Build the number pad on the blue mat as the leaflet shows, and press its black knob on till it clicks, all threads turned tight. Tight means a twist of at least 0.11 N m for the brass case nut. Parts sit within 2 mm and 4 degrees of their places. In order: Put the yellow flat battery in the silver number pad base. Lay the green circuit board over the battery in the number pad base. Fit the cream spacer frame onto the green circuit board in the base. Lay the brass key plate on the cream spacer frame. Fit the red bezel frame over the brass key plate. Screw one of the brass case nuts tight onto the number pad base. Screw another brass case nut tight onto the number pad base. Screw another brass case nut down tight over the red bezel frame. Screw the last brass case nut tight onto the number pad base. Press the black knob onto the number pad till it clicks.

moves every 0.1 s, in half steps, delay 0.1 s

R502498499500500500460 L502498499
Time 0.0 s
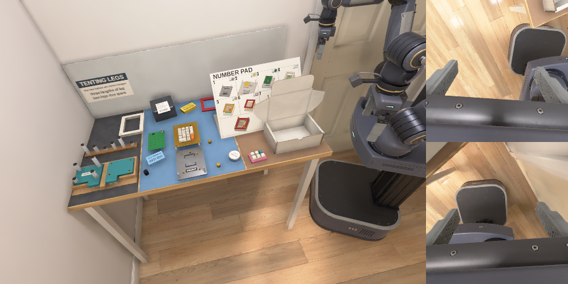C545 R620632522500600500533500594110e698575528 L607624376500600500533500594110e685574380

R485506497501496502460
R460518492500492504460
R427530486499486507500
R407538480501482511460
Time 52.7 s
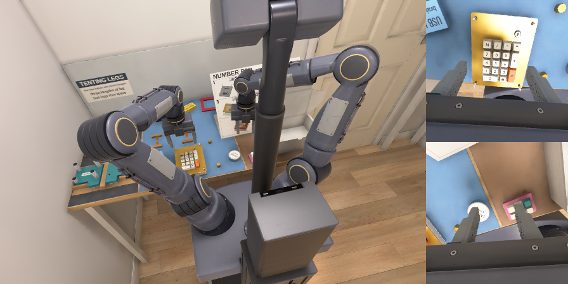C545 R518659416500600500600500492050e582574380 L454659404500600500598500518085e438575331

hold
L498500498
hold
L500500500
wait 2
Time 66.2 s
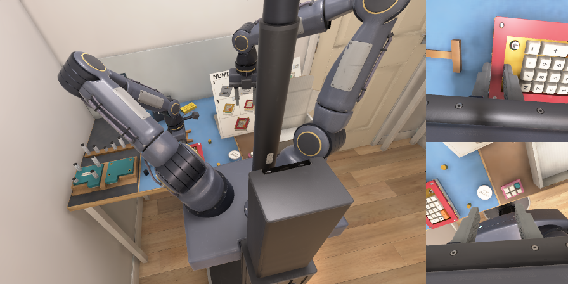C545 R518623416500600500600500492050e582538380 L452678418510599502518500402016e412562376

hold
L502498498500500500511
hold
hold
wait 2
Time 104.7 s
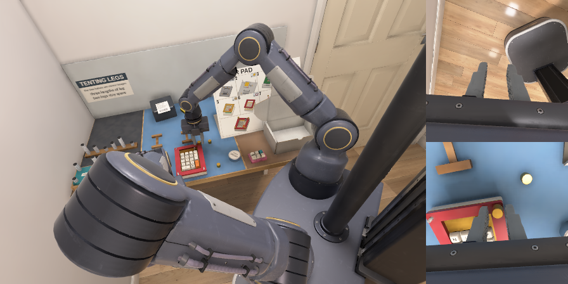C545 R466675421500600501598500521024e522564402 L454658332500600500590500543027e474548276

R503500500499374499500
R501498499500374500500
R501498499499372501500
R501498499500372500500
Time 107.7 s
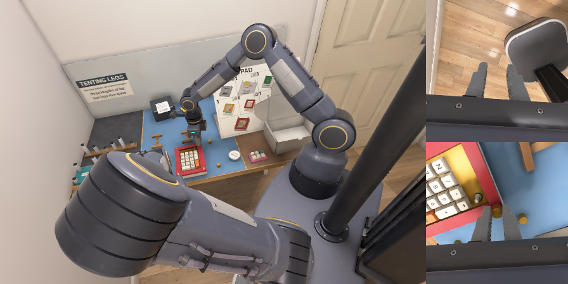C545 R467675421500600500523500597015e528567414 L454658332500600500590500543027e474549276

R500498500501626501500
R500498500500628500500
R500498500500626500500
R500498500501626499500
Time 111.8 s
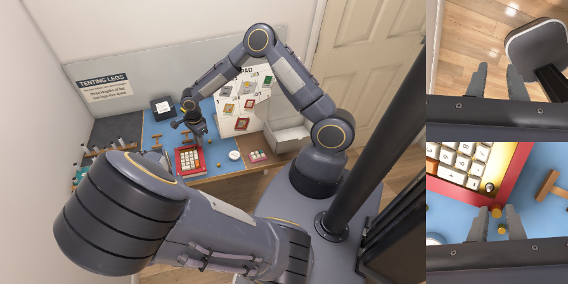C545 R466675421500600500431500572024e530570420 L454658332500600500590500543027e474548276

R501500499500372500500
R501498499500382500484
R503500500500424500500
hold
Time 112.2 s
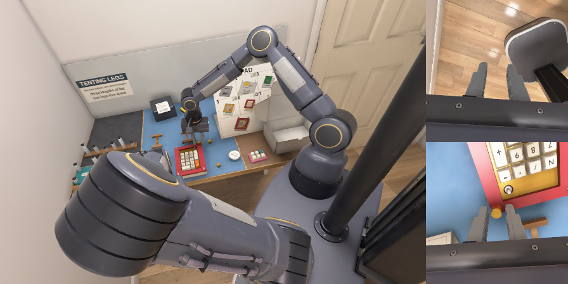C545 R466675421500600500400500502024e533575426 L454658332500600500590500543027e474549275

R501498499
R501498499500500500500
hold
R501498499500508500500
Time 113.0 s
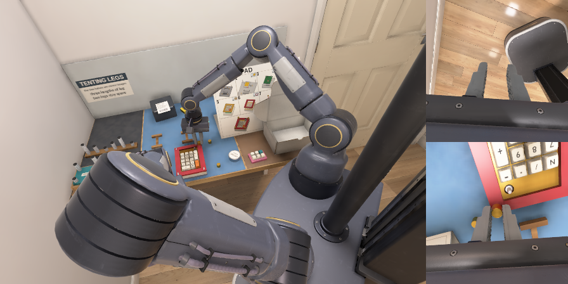C545 R467675421500600500401500512015e533574425 L454658332500600500590500543027e474549276

R500498497500626500500
R500498497500626500500
R499498499500628500500
R499498499500624500500
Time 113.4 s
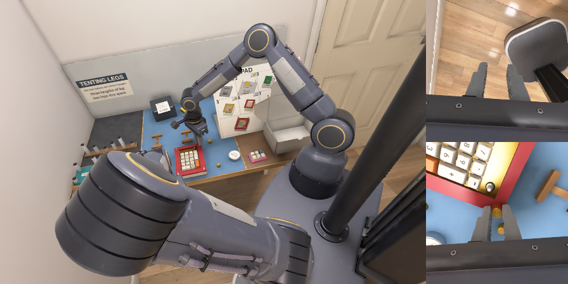C545 R467675421500600500448500585015e530570419 L454658332500600500590500543027e474549276

R499498499500628500500e484488471
R500498500501626501500
R500498500501628501500
R500498500501628501500
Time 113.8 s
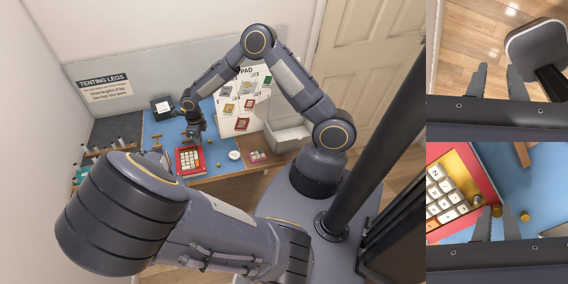C545 R467675421500600500532500595015e527567412 L454658332500600500590500543027e474549276

R500498500500626500500
R500498500500626500500
R500498500500628500500
R500498500501626499500
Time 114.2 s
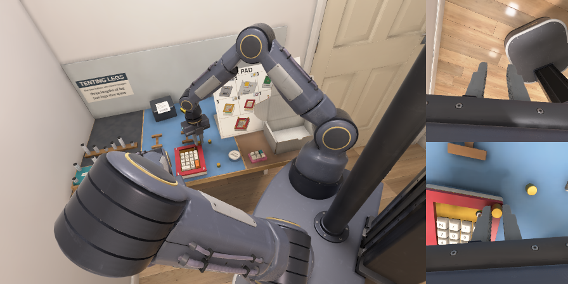C545 R467675420500600500594500534015e523564404 L454658332500600500590500543027e474549276

R501498501501626499500
R501498501501626499500
R501498501501626501500
R501498501501624501500
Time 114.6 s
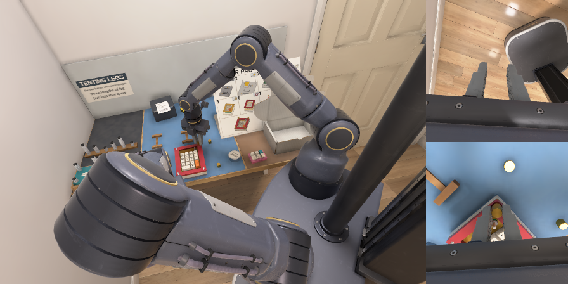C545 R466675420500600500590499457015e519564396 L454658332500600500590500543027e474549276

R503498500500628500500
R503498500501626499500e480508461
R503498500501626499500
R503498500501618499510
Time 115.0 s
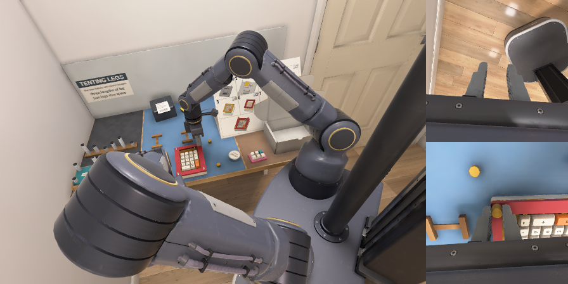C545 R466675421500600500512500401015e515565387 L454659332500600500590500543027e474549276

R501498499500578500509e480514464
R501498499500530500500
hold
hold
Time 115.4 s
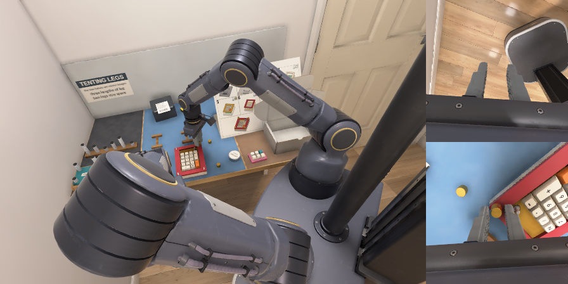C545 R466675421500600499457499410024e512566381 L454658332500600500590500543027e474548276

hold
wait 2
R503498500500452500500
R503498500500406500500
R503498500500380500500
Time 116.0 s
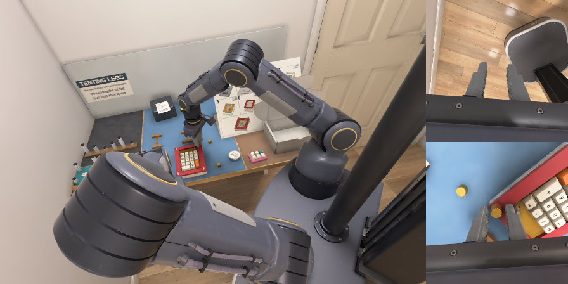C545 R466675420501600500467500406024e512566381 L454659332500600500590500543027e474548276

R503498500500380500500
R503498500500378500500
R501498501499380501500
R503500500499380501500
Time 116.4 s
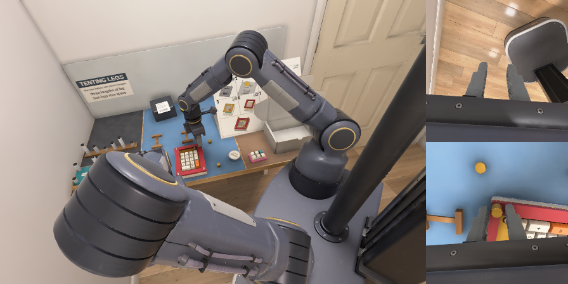C545 R466675421501600500540500408024e516564389 L454659332500600500590500543027e474548276

R503498500500382500500
R501498499500380500500
R501498499500380500500
R503498500500380500500
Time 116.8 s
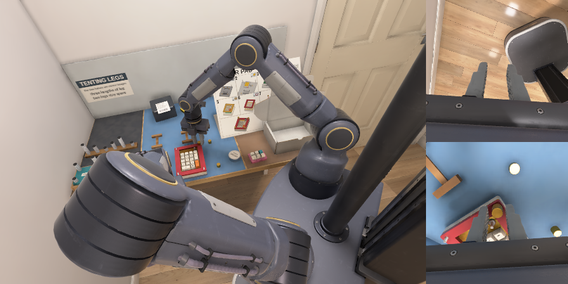C545 R466675421500600500598500480024e520564398 L454658332500600500590500543027e474548276

R503498500500380500500
R503498500500380500500
R503500500500380500500
R503500500500382500500
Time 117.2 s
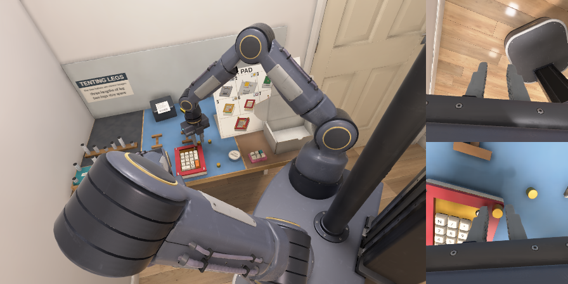C545 R466675421500600501585500552024e524564405 L454658332500600500590500543027e474548276

R501500499500380500500
R501498499500380500500
R501498499500380500500
R503498500500378500500
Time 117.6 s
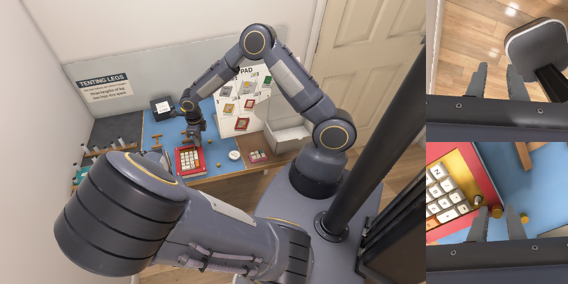C545 R466675421500600500507500600024e527567413 L454658332500600500590500543027e474548276

R503498500500378500500
R503500500500378500500
R501500499500390500484e513524535
R501500499500426500500
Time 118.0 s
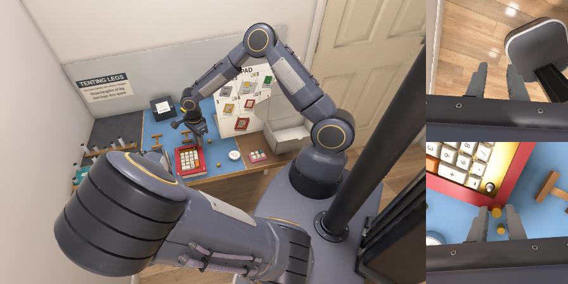C545 R466675421500600500430500571024e530570419 L454658332500600500590500543027e474548276

R501498499500470500500
hold
hold
hold
R501498499500508500500
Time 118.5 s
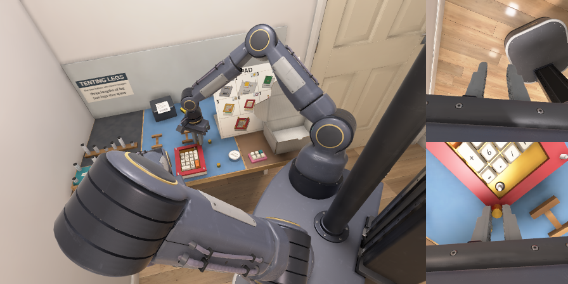C545 R466675421500600500410500545015e531572423 L454658332500600500590500543027e474548276

R501498499500546500500
R501498499500590500500
R501498499500616500500
R501498499500620500500
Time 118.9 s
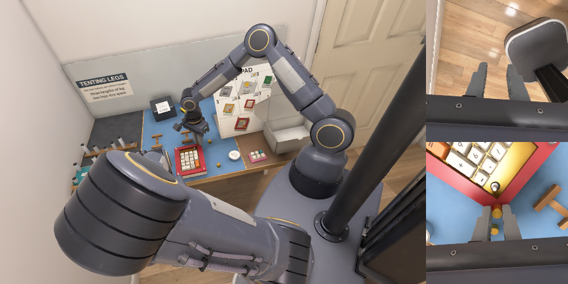C545 R466675421500600500429500570015e530571420 L454658332500600500590500543027e474548276

R501498499500622500500
R501498499500620500500
R501498499500622500500
R501498499500620500500
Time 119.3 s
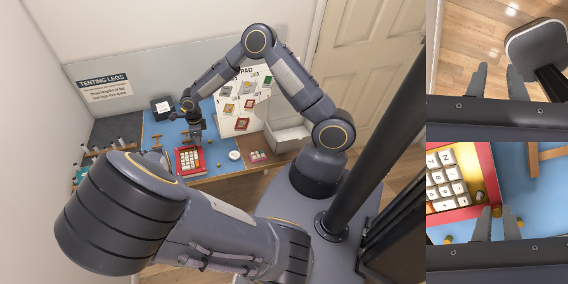C545 R466675421500600500506500600015e527567414 L454658332500600500590500543027e474548276

R501498499500622500500
R501498499500622500500
R501498499500622500500
R501498499500620500500
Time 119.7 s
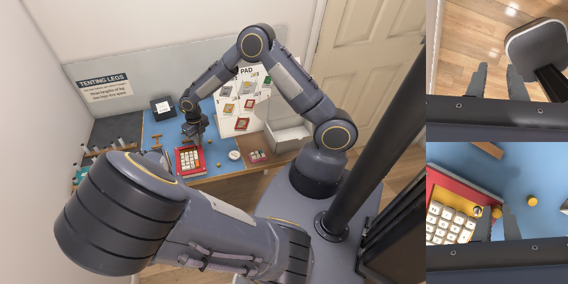C545 R466675421500600500579500562015e524565406 L454658332500600500590500543027e474548276

R501498499500622500500
R501498499500622500500
R501498499500624500500
R503498500500620500500
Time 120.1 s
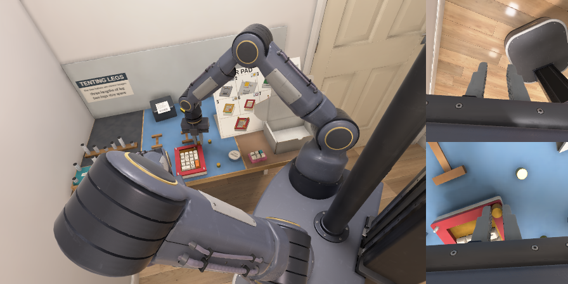C545 R466675421500600500598500481015e520564398 L454658332500600500590500543027e474548276

R503498500500620500500
R503498500500622500500
R503498500501622499500e480508464
R503498500501614499500
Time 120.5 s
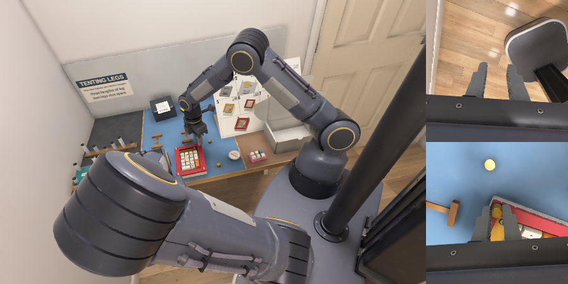C545 R466675421500600500551500414015e516564390 L454658332500600500590500543027e474548276

R503498500500574500500
hold
hold
R501500499500502500500
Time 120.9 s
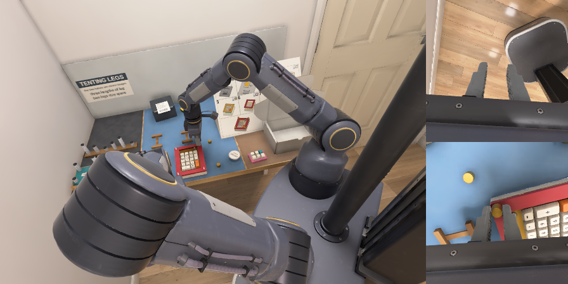C545 R466675421500600500499500400015e514565385 L454659332500600500590500543027e474548276

hold
hold
R501500499500544500500
R501500499500580500500
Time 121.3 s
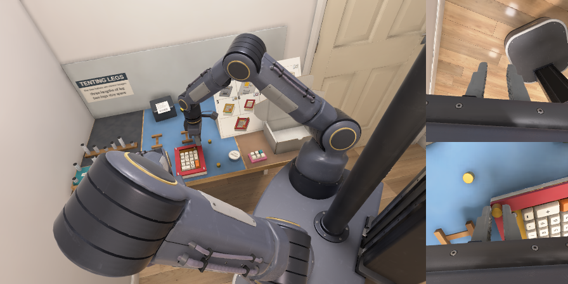C545 R466675421500600500499500400015e514565385 L454658332500600500590500543027e474548276

R503500500500566500500
hold
R504498499500506500500
hold
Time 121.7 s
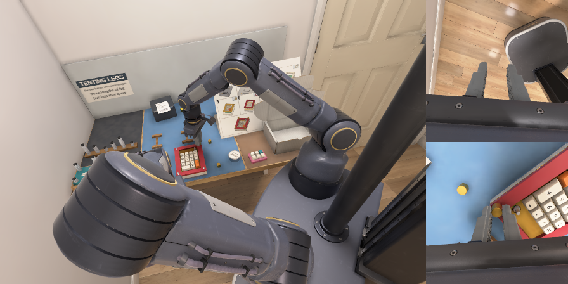C545 R466675421500600500462500408015e512566381 L454659332500600500590500543027e474548276

hold
R503498497500500500511
hold
hold
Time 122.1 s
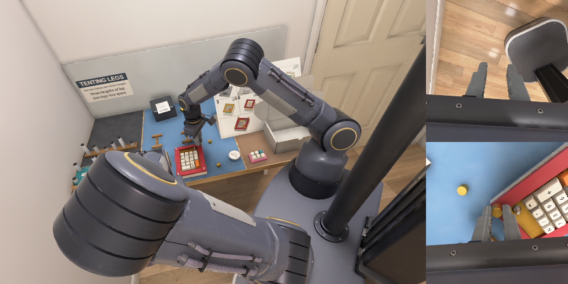C545 R466675421500600500460500408015e512566381 L454658332500600500590500543027e474548276

hold
R503496500500496500500
R506480497500480500500
R510462491500462500505
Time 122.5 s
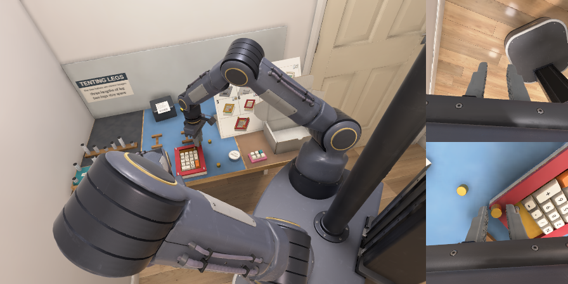C545 R466675420501600500462500407026e512566381 L454659332500600500590500543027e474548276

R515462484500440500500
R518476481500424500500
R519488480500414500500
R521494478500412500500
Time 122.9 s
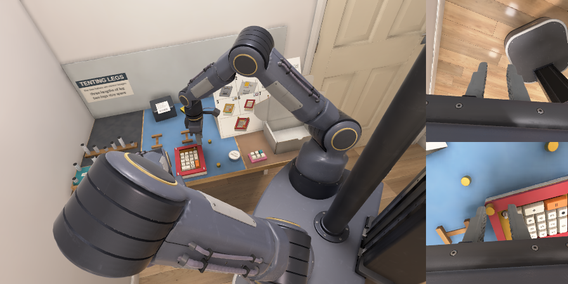C545 R469669417500600500506500400031e517560382 L454658331500600500590500543027e474548276

R521498475500412500500
R519498477499412501500
R519498477500412500500
R521498478500414500500
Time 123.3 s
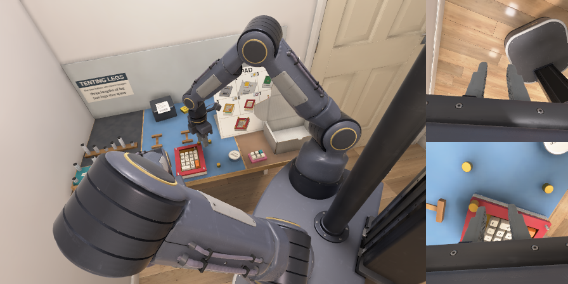C545 R473668413500600500563500423031e523556386 L454659332500600500590500543027e474548276

R519500477500414500500
R518500478499414499500
R519498477499412499500
R521498478500414500500
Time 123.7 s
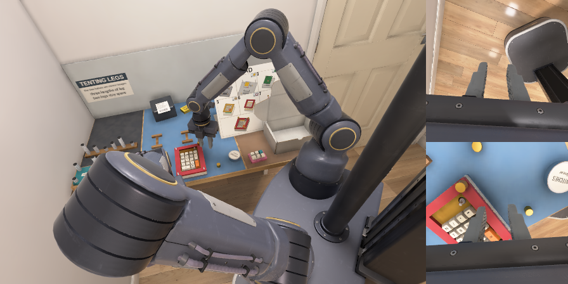C545 R476668408500600500597500474031e528553390 L454658332500600500590500543027e474548276

R521498478500416500500
R519500477500414500500
R519500477500414500500
R519498477500414500500
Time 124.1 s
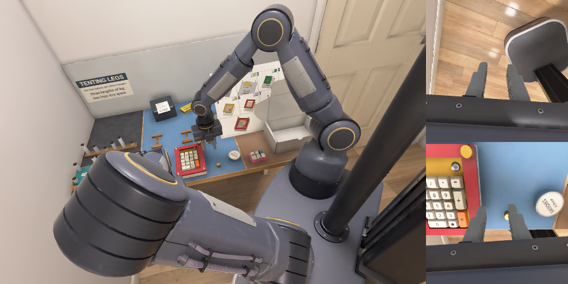C545 R480668403500600501594500534031e532552394 L454658332500600500590500543027e474548276

R519498477500414500500
R519498477500412500500
R521502478500414500500
R521504478499414499500
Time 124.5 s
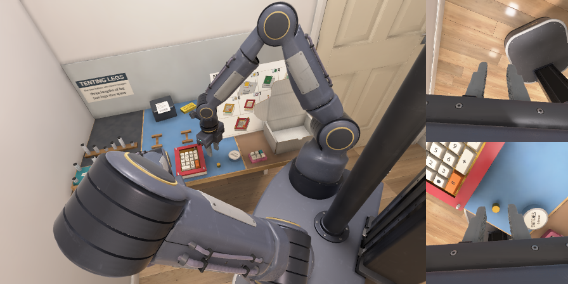C545 R484668399500600501557500582031e536551398 L454658332500600500590500543027e474548276

R519512480499418499500
R516522479500424500500
R513538485500448500500
R507546493500476500500
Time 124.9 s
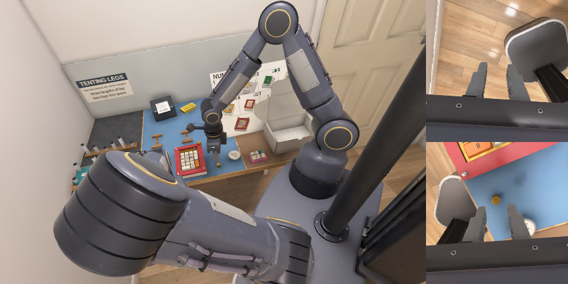C545 R487672394500600500504500600031e537552402 L454658332500600500590500543027e474548276

R503532497
R501512499
hold
R503498500
hold
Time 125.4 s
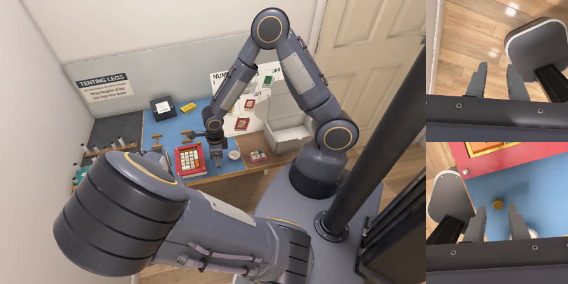C545 R487677394500600500499500600031e532555403 L454658332500600500590500543027e474548276

hold
R501498501
hold
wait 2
R503516500e490514509
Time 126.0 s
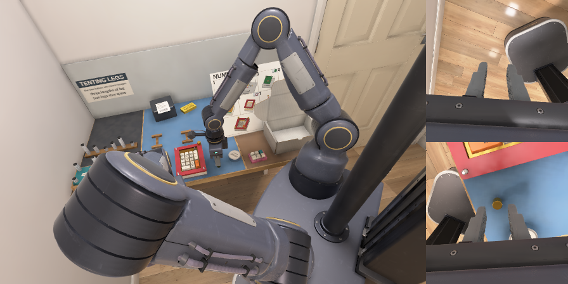C545 R487677394500600500499500600031e533555403 L454658332500600500590500543027e474548276

R501532501
R501536501
R501526499
R503514497
